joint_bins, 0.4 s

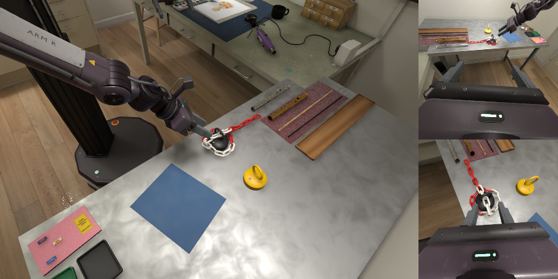R joints 40 75 -88 95 2 -12 -112, 516 -375 94, 70 14 -70, 34 -93 15, 45. L joints 5 68 -46 123 -14 6 -138, 396 73 224, 39 -83 -40, -90 -43 1, 110. Torso joints 867. Camera 517 -811 598, 2 62 -79, 100 2 4

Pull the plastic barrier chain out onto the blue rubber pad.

125 112 127 109 132 130 128 105 128 128 128 128 128 128 128 255 128
